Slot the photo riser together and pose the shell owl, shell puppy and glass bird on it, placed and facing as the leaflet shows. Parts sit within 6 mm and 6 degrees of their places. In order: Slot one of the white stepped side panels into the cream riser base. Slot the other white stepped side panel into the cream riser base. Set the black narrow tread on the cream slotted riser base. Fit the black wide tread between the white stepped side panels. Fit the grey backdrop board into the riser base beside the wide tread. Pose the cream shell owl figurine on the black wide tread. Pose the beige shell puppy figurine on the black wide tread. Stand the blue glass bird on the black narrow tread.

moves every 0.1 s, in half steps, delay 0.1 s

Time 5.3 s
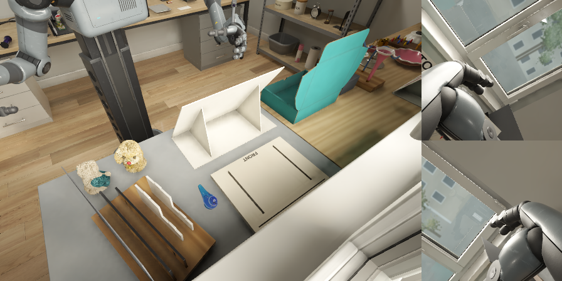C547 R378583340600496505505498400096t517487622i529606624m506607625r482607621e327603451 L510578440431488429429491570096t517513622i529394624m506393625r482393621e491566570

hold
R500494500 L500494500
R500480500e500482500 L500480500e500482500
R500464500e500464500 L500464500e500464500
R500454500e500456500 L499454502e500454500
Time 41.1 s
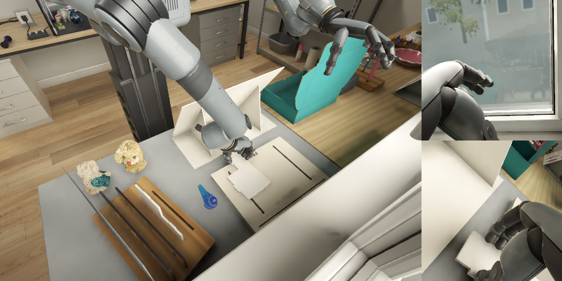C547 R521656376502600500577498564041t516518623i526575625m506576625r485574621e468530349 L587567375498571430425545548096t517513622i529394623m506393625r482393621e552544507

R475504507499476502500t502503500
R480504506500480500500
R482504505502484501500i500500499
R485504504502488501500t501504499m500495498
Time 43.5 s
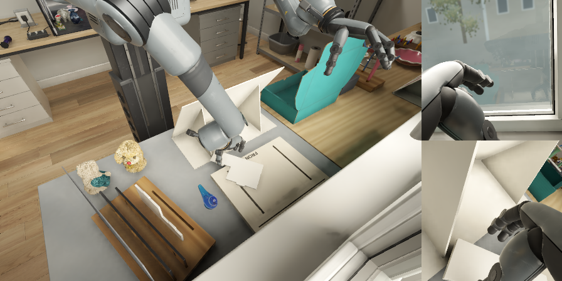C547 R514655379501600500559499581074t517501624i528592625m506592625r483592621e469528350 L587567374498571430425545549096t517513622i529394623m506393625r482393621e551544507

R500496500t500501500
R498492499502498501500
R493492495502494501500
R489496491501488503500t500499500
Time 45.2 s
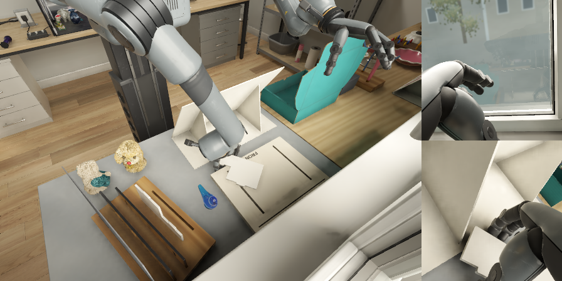C547 R510660376500600502549498587074t517501624i528592625m506592625r483592621e469533351 L587567374498571430425545549096t517513622i529394623m506393625r482393621e551544507

Rt500504500i500495500m500495500r500496500
Rt500504500i500495500m500495500r500496500
Rt500504500i500495500m500495500r500496500
Rt500504500i500495500m500495500r500496500
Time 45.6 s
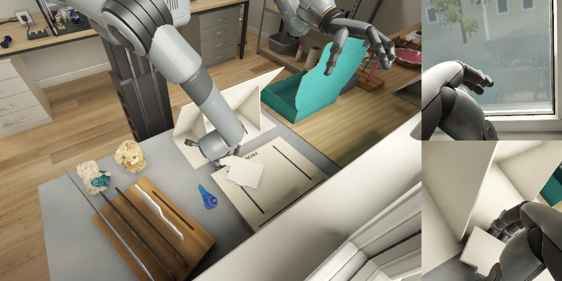C547 R510660376500600502549498587062t517506624i527585625m506585625r484587621e469533351 L587567374498571430425545549096t517513622i529394623m506393625r482393621e551544507

Rt500504500i500495500m500495500r500495500
Rt500504500i500495500m500495500
Rt500504500i500495500m500495500r500500499
R500500500t500499500i500495500m500495500
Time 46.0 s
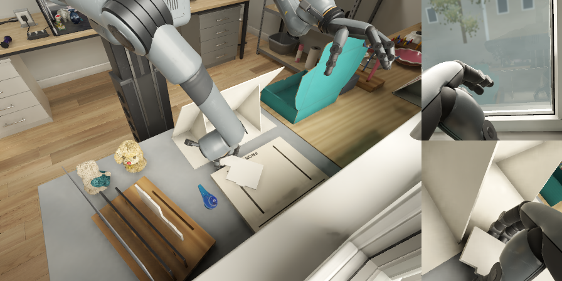C547 R510660376500600502549498587053t517509624i526579625m506579625r484583621e469533351 L587567374498571430425545548096t517513622i529394623m506393625r482393621e551544507

Ri500495500m500500499r500501500
Rt500510499m500498499r500499500
Rt501522498i499493499m500496499r500497500
Rt502530496i499488498m500493499r500496500
Rt502525496i499487497m500493499r500496500
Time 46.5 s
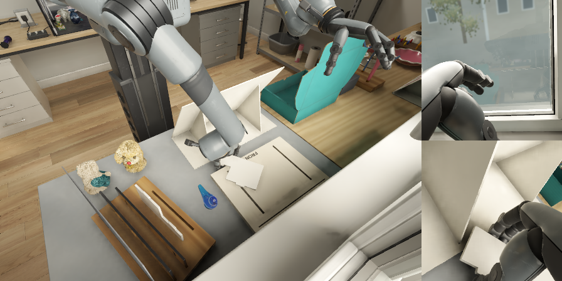C547 R510660376500600502549498587047t517513623i526576625m506577624r484583621e469533351 L587567374498571430425545549096t517513622i529394623m506393625r482393621e551544507

Rt502523495i498481496m500491499r500495500
hold
Rt503523495m500494499r500495499
Rt503522495i499483497m500495499r500495499
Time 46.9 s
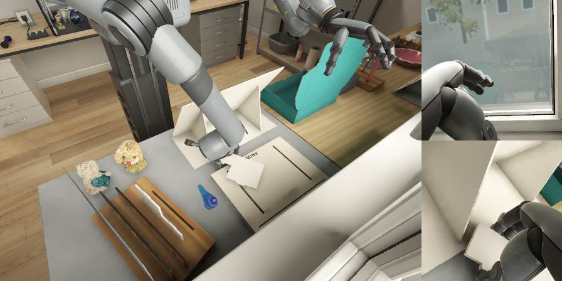C547 R510660376500600502549498587034t516520623i526572624m506570624r484580621e469533351 L587567374498571430425545549096t517513622i529394623m506393625r482393621e551544507

R500492500
R500478500
R501460498
R502444496504502500500
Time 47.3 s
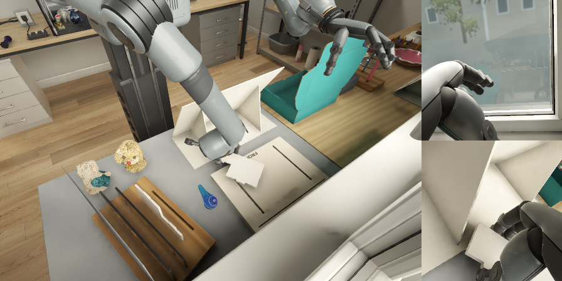C547 R510658376500600502549498587034t517521622i526573624m506569624r485578621e469531351 L587567374498571430425545549096t517513622i529394623m506393625r482393621e551544507

R504436491512508499500
R505436483520514498500
R508440477527518499500
R509446475529520498500
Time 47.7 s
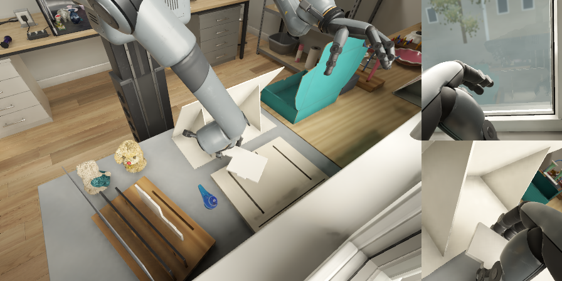C547 R512643374501599513556488582034t517521622i526573624m506569624r485578621e463520343 L587567375498571430425545548096t517513622i529394623m506393625r482393621e551544507

R509460480523516497500
R504482491512508499500
hold
hold
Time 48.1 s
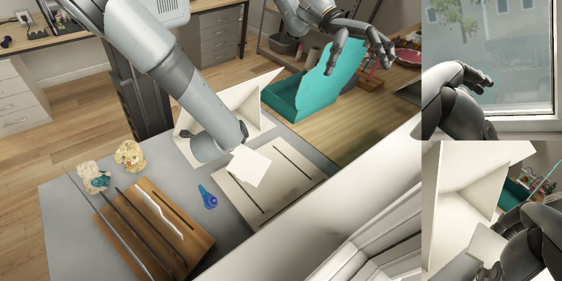C547 R513636371505596526563477574034t517521622i526573624m506569624r485578621e459520339 L587567374498571430425545549096t517513622i529394623m506393625r482393621e551544507

hold
R503480488512508499500 L493496501498504495500t500495501i499505501m500506500r501506500
R508462477525518498500 L485494504499510488500t500489502i499511501m500511500r501511500
R509456474530522496500 L478494506496514483500i499512501m500512500r501512500
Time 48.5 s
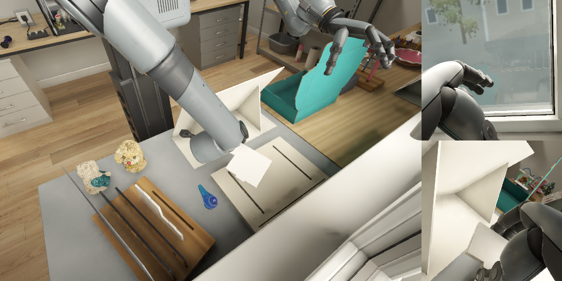C547 R513635371505595530564474572034t517521622i526573624m506569624r485578621e458520338 L587567375498571429426547549096t517512622i529395624m506394625r482394621e551544508

R509456475530522496500 L473494506496516479500t500488500i499512500m500512500r501512500
R509458475530520496500 L468496508495518476500t500489500i499512500m500512500r501512500
R510460478532520497500 L466496509494520473500t500490500i499511500m500512500r501512500
R510462478531522498500 L465498511495522472500t500488500i499511500m500512500r501512500
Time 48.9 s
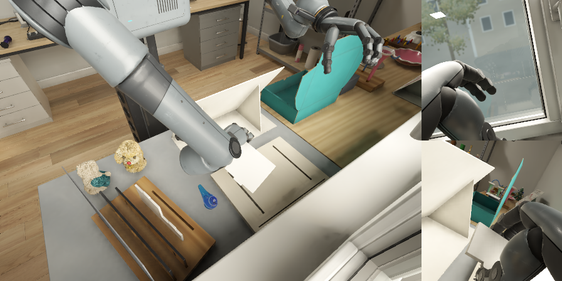C547 R516625365514586549573457553034t517521622i526573624m506569624r485578621e450522332 L581566376500569428441558556069t517497624i527412625m506410625r484410621e547549511

R508460477529522498500 L465498511495522472500t500489500i499512500m500512500r501512500
R508462477530520496500 L465498511493520471500t500490500i499512500m500512500r501512500
R508462477530520496500 L464498508493520471500t500491500i499512500m500512500r501512500
R508464477530522496500 L466498509495520472500t500491500i499506500m500511500r501507500
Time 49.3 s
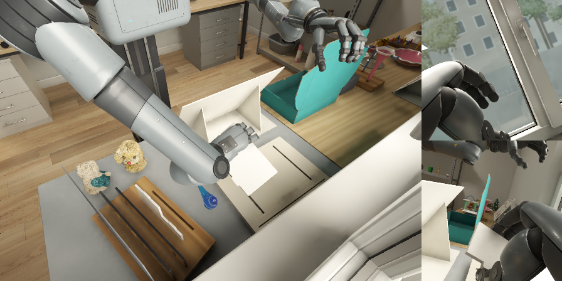C547 R518616361525572565579446529034t517521622i526573624m506569624r485578620e442525329 L574565378503565424465572560041t517484624i526426625m506425625r485426621e540558514

R510464478530522496500 L466498509495520472500t500490500i499506500m500505500r500505500
R507466479529520498500 L466498507494520469500t500497499i500504499r500504500
R509464480529520498500 L467496505494518469500t501484496i499512497m500506498r500503500
R508466482530520496500 L470498504498518471500t500497500i500501500m500502500e485524495
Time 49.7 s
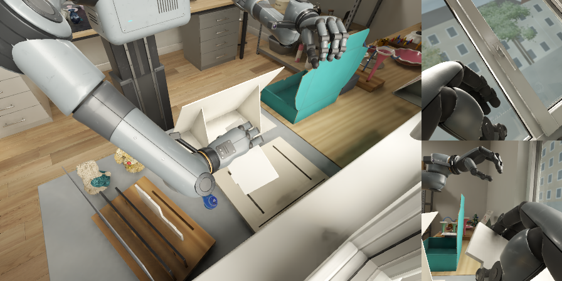C547 R520607356538555574580440503034t517521622i526573624m506569624r485578620e436528326 L566564380506561421492579560023t517474624i525435625m506434625r486434621e534565514

R507466479530522496500 L471498501498518469500t501489498i500505499m500503499e492518494
R507466479532522497500 L472498499498518469500t499505502i500495502m500498501
R509466480530520496500 L473498497498518469500t499503501i500497501
R508468482530520496500 L476498496500518470500
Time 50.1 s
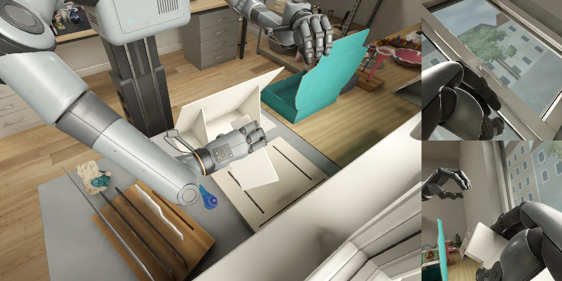C547 R523598351553533578576441473033t517521622i526573624m506569624r485578620e428532324 L559564380509556418522579557013t517467623i525439624m506437624r486436621e532570513

R508468482529522498500 L478498495500518470500
R508468482529522498500t502520496m500495498r500496500 L479498493501518468500t500501500
R507470484530520496500 L480498491501518468500
R507468484530520496500e481510498 L480500491503518469500
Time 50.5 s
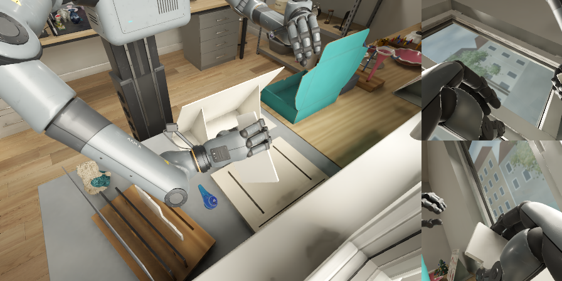C547 R525591347565517575569447452033t517521622i526573624m506569624r485578620e424533323 L555564379512554417545572553017t517470624i525436625m506436625r486436621e534569512

R508468482530520496500e481504498 L482500490503518469500
R507470484532520497500 L485498489503518469500
R507472484532522497500 L486498487503518469500
R509470484529522498500 L485498485505518469500
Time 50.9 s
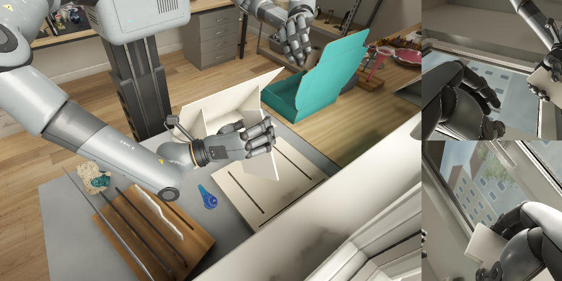C547 R527584343575498566559459431033t517521622i526572624m506568623r485577621e420536323 L551563377513552416568557546018t517470623i525436625m506436625r486436621e539566509

R508470486529520498500 L488498484505518469500
R507470484530520496500t502521496i499483496r499496500 L489500484505518469500
R507470484530520496500 L490500483505518469500
R508470486530522496500 L489500480507518468500
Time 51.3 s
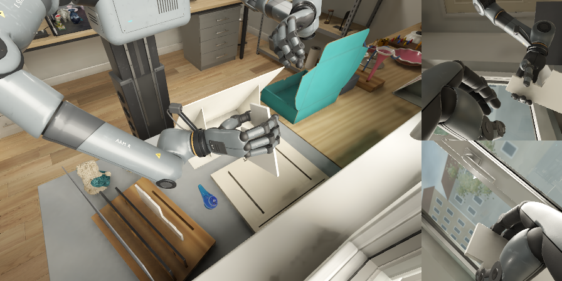C547 R529576338585480548544478413033t517520623i526572624m506568623r485576621e414539323 L548563373514551415587535535018t517470623i525436625m506436625r486436621e547560503

R508470486530522496500 L491498481507520468500
R508470486530520496500e493508501 L491498481507520470500
R508468486530520496500t503521496i499483496r499496499e499506502 L491500481507518470500
R510470487531520498500 L491500481507520470500
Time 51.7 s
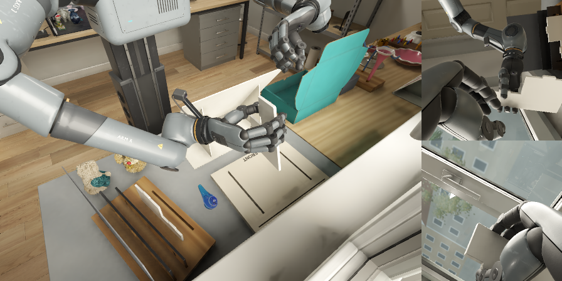C547 R531570334590470531531495405033t516520623i526572624m506568623r485575621e413541324 L546563369514552415596515525018t517470623i525436625m506436625r486436621e552556497

R510470487531520498500 L491498481507520470500
R509468484530520496500 L492498479507520470500
R508470486528520495500r499498500 L492498479507520470500
R509472489526518496500 L492500479506520472500
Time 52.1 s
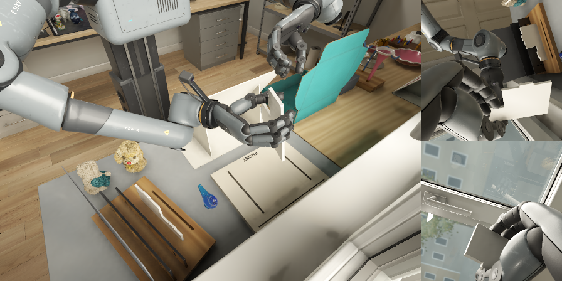C547 R533563330592463509517518403033t517520623i526572624m506568623r485574620e413543324 L545564365513552416599491510018t517470623i525436625m506436625r486436621e558550489

R509474489523516497500 L493500482505520474500
R507478490520514498500 L492498483506518476500
R505482493518512499500 L493498486505516478500
R504484495514510497500 L493500486504514480500
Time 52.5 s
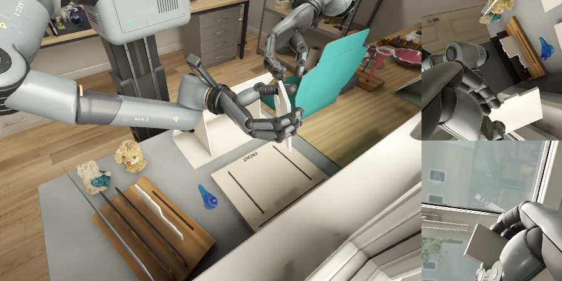C547 R535557327591461489504536407033t517520623i526572624m506568623r485575621e416545325 L543563360511553416595469493018t517470623i525436625m506436625r486436621e562546479

R502488495512508499500 L494500489505512483500
L497500492504510486500
Rr499497500 L496500494502506490500
Rr499497500 L497498497
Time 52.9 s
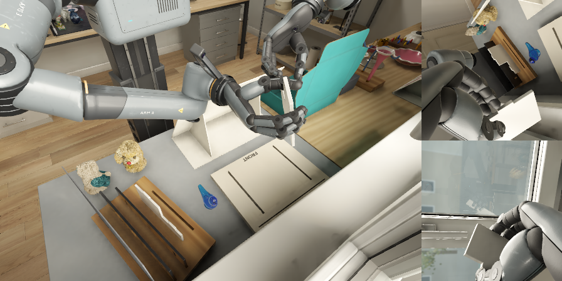C547 R535555325591461482501542409033t517520623i526572624m506568623r485575621e417545325 L542564358511554417589458484018t517470623i525436625m506436625r486436621e563544474

Rt504521496r499497500 L498498499501502498500
Rm500497500r499497499
Rr499497499
Ri499483496r499497499 L500500500499498502500
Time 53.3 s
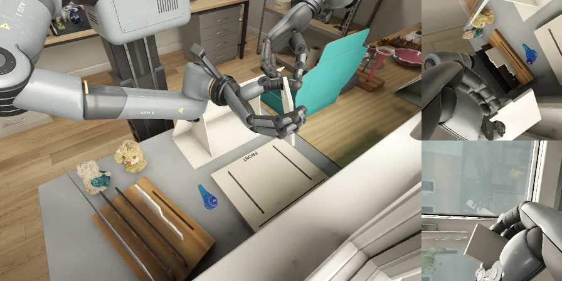C547 R535555326590461483501542409033t517520623i526572624m506568623r485574621e417545325 L542564358510554417589457483018t517470623i525436625m506436625r486436621e563543474

Rt502521496i499483496m500496499r499498500 L497502501498496504500
Ri499483496r499498500 L492504503499494508500
Ri499483496r499498500 L489506506500490511500e495516511
Ri499483496r499498500 L487506505500490511500
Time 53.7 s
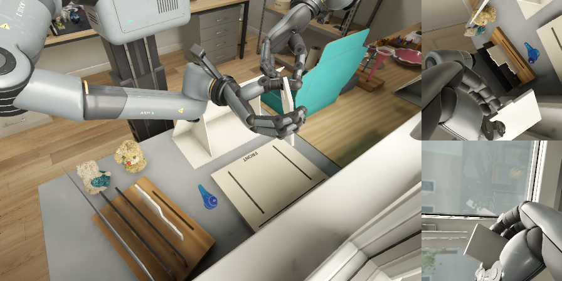C547 R535555326590461483501542409033t517520623i526572624m506568624r485574620e417545325 L541564358511554417590460486018t517470623i525436625m506436625r486436621e563544475

Ri499484496r499498500 L488506503498490510500
Ri499484496r499498500 L491506500499492508500
Rr499497500 L496508489
Rt503521496i499484497r499497500 L499510473
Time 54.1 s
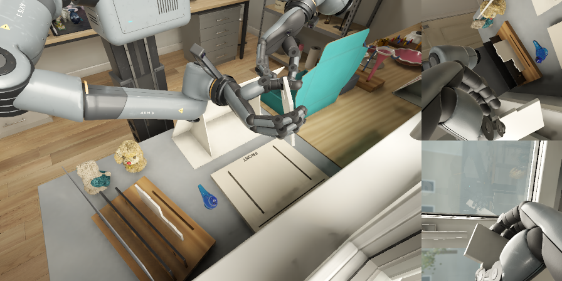C547 R535555326590461483501542409033t517520623i526572624m506568624r485574621e417546325 L539566358513555417594467493018t517470623i525436625m506436625r486436621e562547476

R500500500502500501500i499484497r499497499 L501512463
Ri499484497r499497499 L501512459
Ri499483496r499497499 L501512463
Ri499483496r499498500 L501508472
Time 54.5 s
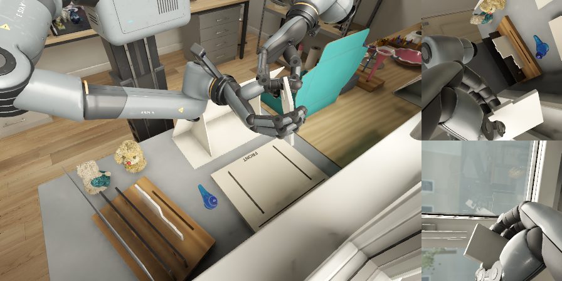C547 R535555326591462482501543410033t517520623i526572624m506568624r485574620e417546325 L539568351513555417594467493018t517470623i525436625m506436625r486436621e562549470

Ri499483496r499498500 L499504487
Ri499483496r498498500
Ri499483496r498498500
Ri499483496r498498500
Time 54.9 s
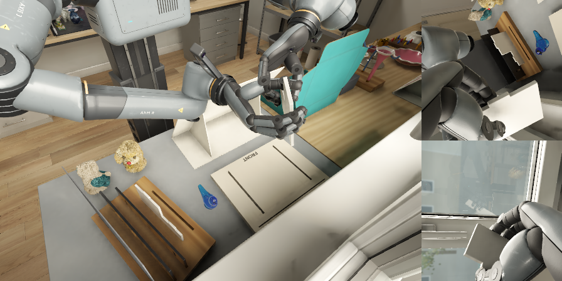C547 R535555326591462482501543410033t517520623i526572624m506568624r485574620e417546325 L539569348513555417594467493018t517470623i525436625m506436625r486436621e561549466

Ri499484497r498498500 L500500500t500497500i500504500m500503500r500503500
Ri499484497r498498500 Lt500495500i499506500m500505500r500505500
Ri499484496r498497500 Li499506500m500505500r500505500
Ri499483496r498497500 Lt500496500i499506500m500505500r500506500
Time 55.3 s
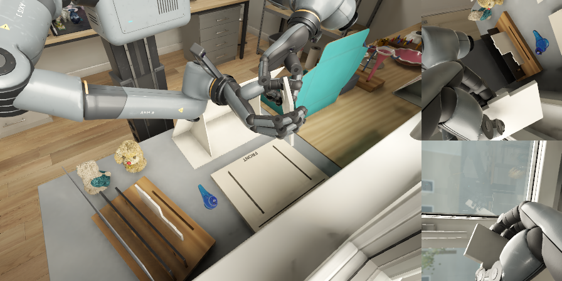C547 R535555326591462482501543410033t517520623i526572624m506568624r485575621e417546325 L539570348513555417594467493009t517467624i525441625m506440625r486440621e561549466

Ri499483496r498497499 Lt500496500i499507500m500505500r500505500
Ri499484497r498497499 Lt500496500i500504499m500505500r500506500
Ri499484497r498497499 Li500501499m500506500r500505500
Rt504521496i500484497r498498500 Lt501492497i499508497m500502498r500502499
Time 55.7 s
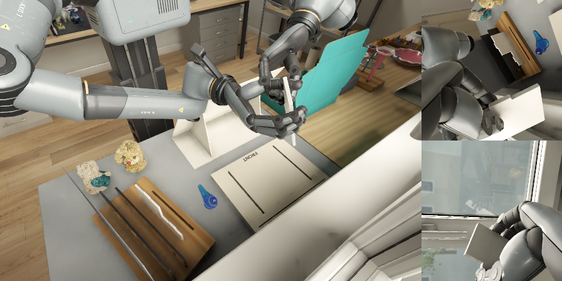C547 R535555326591461482500543410033t517520623i526572624m506568624r485574620e417546325 L539570348513555417594467493003t517465624i524445625m506445626r487445622e561549466

Ri499483496r498498500 Lt503476490i499517494m500506496r500505498
Ri499483496r498498500 Lt506462480i498524489m500510494r501507497
Rt503521496i499483496r498497500 Lt506460477i498525487m500511494
Ri500484497r498497500 Lt507460477i498526487m500512494
Ri500484497r498497499 Lr501507497
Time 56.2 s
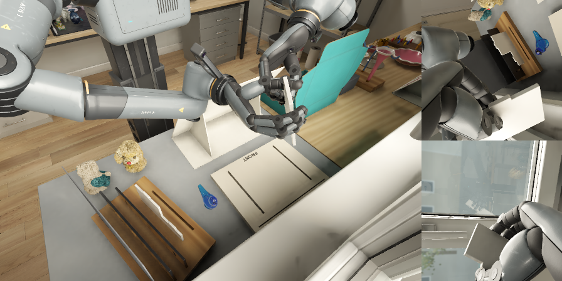C547 R535555326590461482500543410033t517520623i526572624m506568624r485575621e417546325 L539570348513555417594467493000t516462623i524447625m506446624r487446622e561549466

Ri500484497r498497499
Ri500483496r498497499 Li498526486
R500500500500500500500t502516497i500487497m500497499r499498500
Rt501505500i500496500m500499500r500499500
Rt500499500i500501500m500501500r500501500
R497500501t500499500i500501500m500501500r500502500
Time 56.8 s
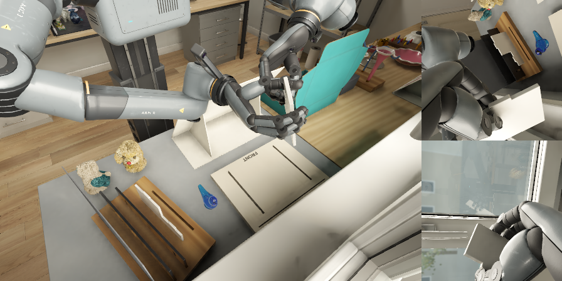C547 R535555325590461482500542409036t517519623i526573624m506569624r485575620e417546325 L539570348513555417594467493000t516463623i524447625m506446624r487446621e561549466

Rt500499500i500501500m500502500r500502500
Rt500499500i500502500m500502500r500503500
Rt500495500i501505500m500508500r499506500
Rt500488500i501512500m500515500r499512500
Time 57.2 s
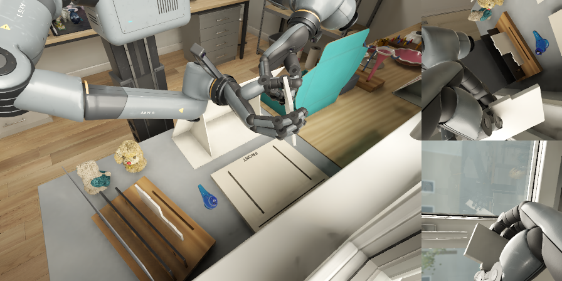C547 R535555326590461482500542409043t517515623i526577624m506573624r485579621e417546325 L539570348513555417594467493000t516463623i524447625m506446624r487446621e561549466

Rt500483501i502517500m500519501r499516500
Rt500482500i502517500m500520500r498517500
Rt500489500i501511500r499510500
Rt500496500m500507500
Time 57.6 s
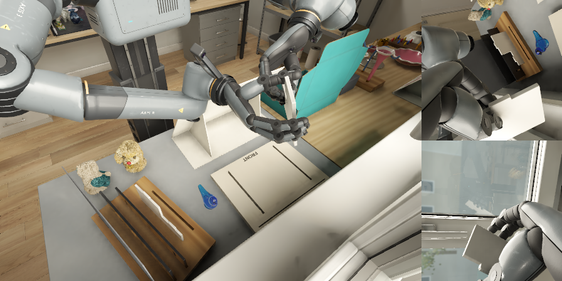C547 R535555326591461482500543410083t517496623i528596625m506596624r483598621e417546325 L539570348513555417594467493000t516463623i524447625m506446624r487446621e561549466

hold
hold
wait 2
R481506505t500505500i499494500m500494500r501494500
R459516508t500511500i499488500m500489500r501488500
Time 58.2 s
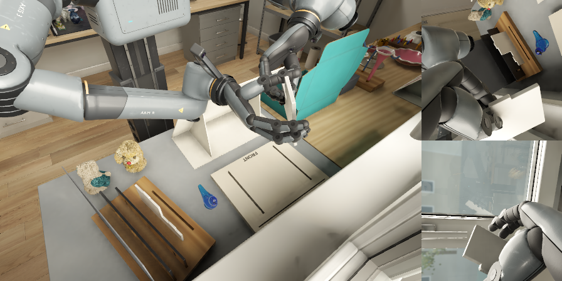C547 R535555326590461482500543409085t517496624i528598625m506598625r483598621e417546325 L539570348513555417594467493000t516463623i524447625m506446624r487446621e561549466

R441524509t500511500i499488500m500488500r501488500e458496497
R431528513502498501500t500511500i499488500m500488500r501488500
R432534520508490506500t500511500i499488500m500488500r501488500
R442538527518482510500t500510500i499488500m500488500r501488500
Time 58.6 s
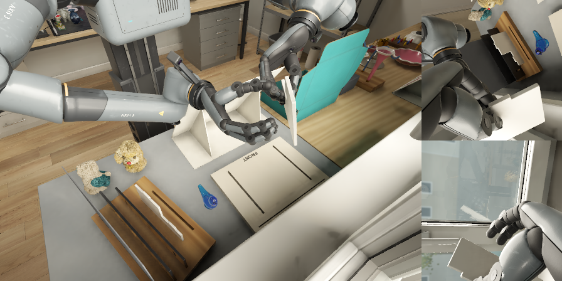C547 R520562329592464484502545411053t517511624i527580625m506581625r484581621e404544325 L539570348513555417594467493000t516463623i524447625m506446624r487446621e561549466

R459534530520476513500t500510500i499488500m500488500r501488500
R471530527520474515500t500509500i499488500m500488500r501488500 Lt508460477r501508496
R481526524518474514500t500509500i499495500m500495500r500495500
R485524524518472514500t500510500i500495500m500494500r500495500
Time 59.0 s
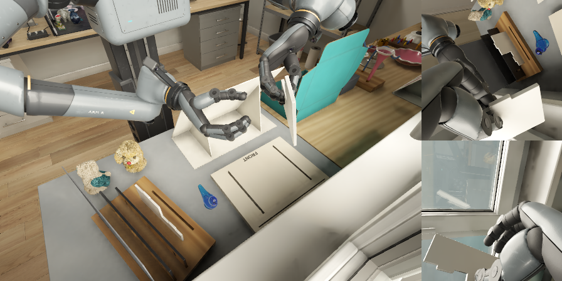C547 R514569335596474495511557419030t517521624i525567625m506568625r486568621e394540325 L539570348513555417594467493000t516463623i524447625m506446624r487447621e561549466

R490522524517470516500t501509498i499493498m500496499 Lm500510495r500506497
R493520521515470515500t500501500i500498500m500498500r500498500
R493520521511468514500t500504499i500498499m500499499r500499500 L505504504502506496500
R495522522511468514500t501517495i499492498m500495498 L510510507505512493500
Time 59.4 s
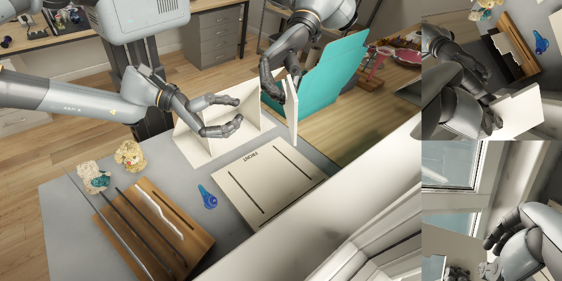C547 R512575342597485517523570432019t517528623i525563624m506564624r486565621e385532327 L540570348512555417594466491000t517463623i524447625m506447624r487447621e561549466

R496522520511468514500t500501500i500501500m500500501 L514516508507518490500
R496520518509466515500t501504499i500498500m500499500 L515520511508522486500
R495522517504466515500t499491503i500506502m500503501 L519524512510526482500
R493524516502466516500 L520526513512528481500
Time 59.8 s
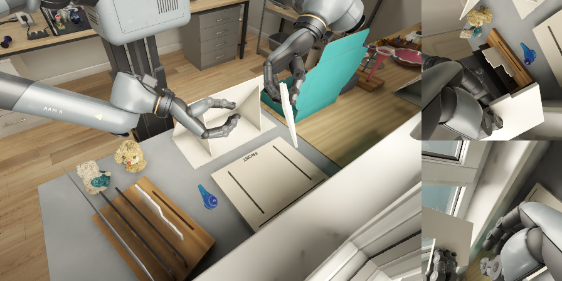C547 R511579346593492537530576442010t517535622i525560624m506563624r486565621e382529328 L542574350506559419588459477000t517463623i524447625m506446624r487447621e562548465

R490526513500468520500 L522526514512530481500
R487528510497470521500i500501500e485540513 L520526515512530481500
R485526509493470521500 L520526513513530480500
R482528507490472524500 L520526513513530480500
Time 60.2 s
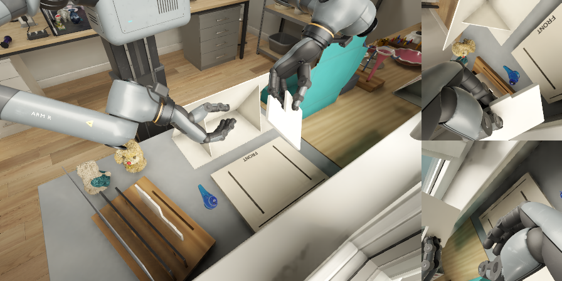C547 R508586350582505557531580449018t516530624i525564625m506564624r486565621e378535330 L547580353497566425574451454000t517463623i524447625m506446624r487447621e562546460

R480526502487476525500 L522526514511528481500
R477526499486480527500 L522528514511528481500
R475526498484482528500 L520528515512530481500
R473526492481486529500 L520526515513530480500
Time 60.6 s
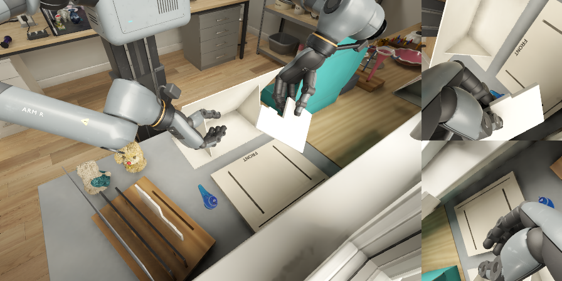C547 R502593350566528570523580445018t516530624i525564625m506564624r486565621e381531328 L552587357490574433550446433000t517463623i524447625m506446624r487447621e563542455

R471526487480490531500 L519526512513530480500
R469524486480492531500 L519526511512528481500
R469522486480496531500 L519528512512528481500
R471522485480498531500 L519528512511530481500
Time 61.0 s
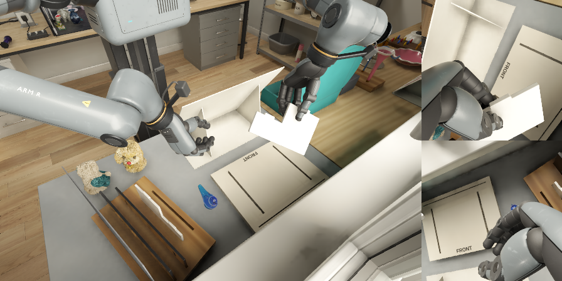C547 R496599348554549568510576436018t516530624i525564625m506564624r486565621e384526327 L556593359487580442529447420000t517463623i524447625m506446624r487447621e562540451

R472522484480498531500 L517528512511530481500
R470522483481500533500 L518526510513528480500
R469520482481504533500 L518528510513530480500
R471520481482504531500 L516528509512530481500
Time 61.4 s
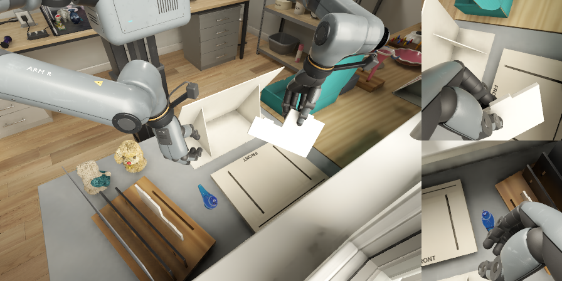C547 R489605344540570559493567426018t516530624i525564625m506564624r486565621e388523325 L560599362488587453502453412000t517463623i524447625m506447624r487447621e562538447

R471520481482504531500 L515530511512528481500
R471520481482506531500 L515530511511528481500
R471520481484508532500 L516528509511530481500
R471522481486508533500e543500492 L514528508512530481500
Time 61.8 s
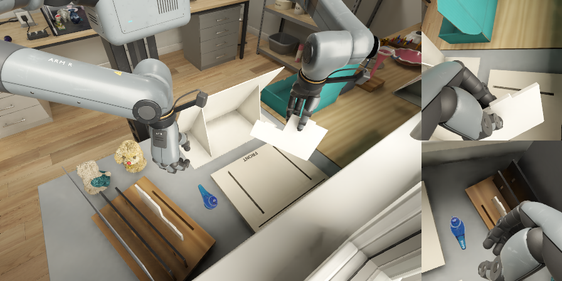C547 R482610339524585548475553419018t516530624i525564625m506564624r486565621e394523324 L564606365491592463476462411000t517463623i524447625m506447624r487447621e561537444

R472522479486508533500 L514530508512530481500
R470522478486508533500 L514532508511530479500
R469522480486510533500 L514532508511530479500
R471522481486510533500 L512530507512530481500
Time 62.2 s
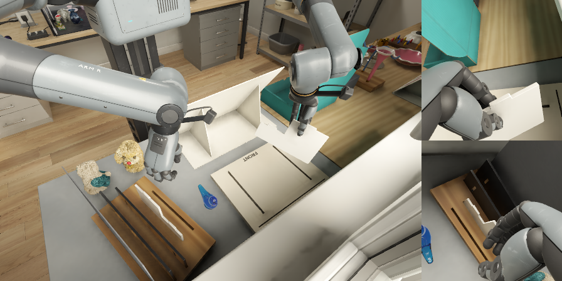C547 R474616333502593536456534417018t516530624i525564625m506564624r486565621e405524322 L568614367499597474448478418000t517463623i524447625m506447624r487447621e560537440

R472522479487510534500 L511530509512530481500
R472524479489510535500 L513532510511528481500
R472524479490512533500 L512532507511528481500
R474524480491512531500 L512532507512526483500
